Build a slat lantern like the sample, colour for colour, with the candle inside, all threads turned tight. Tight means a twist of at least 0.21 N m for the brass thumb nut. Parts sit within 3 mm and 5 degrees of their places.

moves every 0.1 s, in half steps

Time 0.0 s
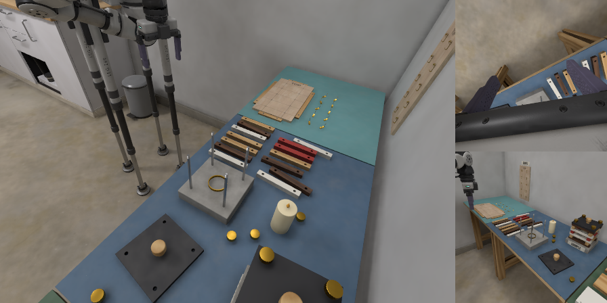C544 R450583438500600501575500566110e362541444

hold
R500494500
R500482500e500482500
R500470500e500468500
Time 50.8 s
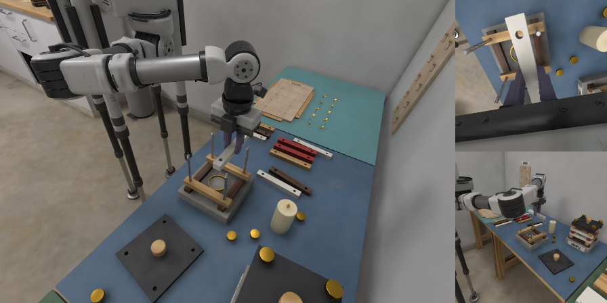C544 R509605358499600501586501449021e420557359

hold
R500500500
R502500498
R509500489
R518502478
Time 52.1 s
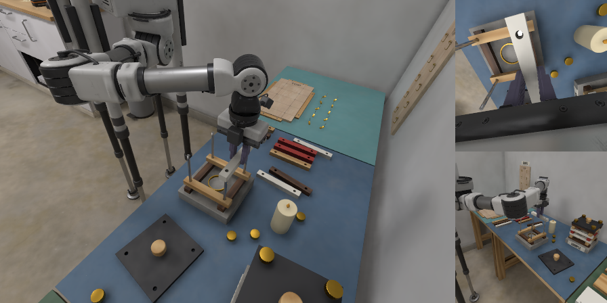C544 R513611353499600501586501449021e424560358

R498570500
R498582500
R500586500
R500580500
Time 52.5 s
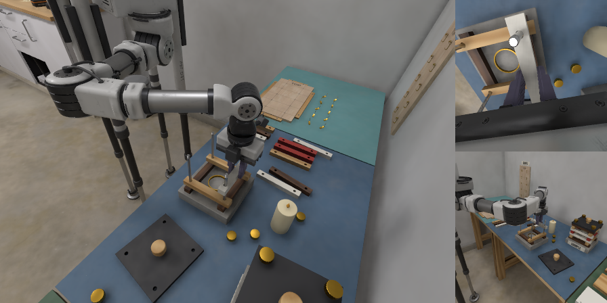C544 R513626353499600501586501449021e424568357

R500564500
R500544500
R500522500
R500508500
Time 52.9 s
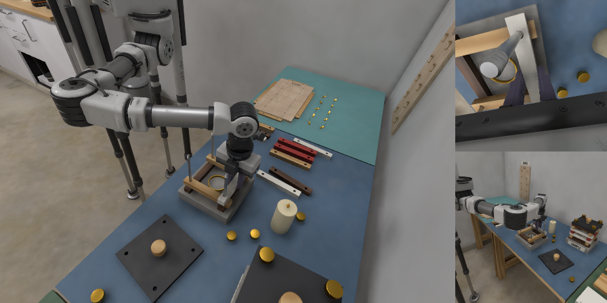C544 R513636353500600501586501449021e424572357

hold
hold
R500504500500500500510
hold
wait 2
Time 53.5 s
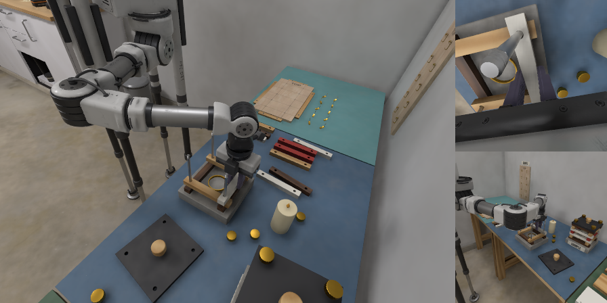C544 R513636353500600501586501449027e424572357

hold
hold
R500484500500498500500
R500462500500494500500
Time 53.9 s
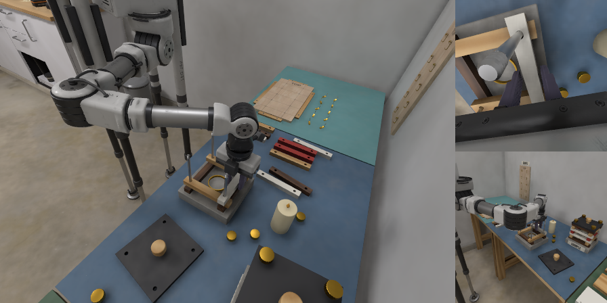C544 R513635353500600501586501449031e424572357

R504434500500486500500
R508414505500474500500
R515406508500464500500
R523412510500460500500e522464498
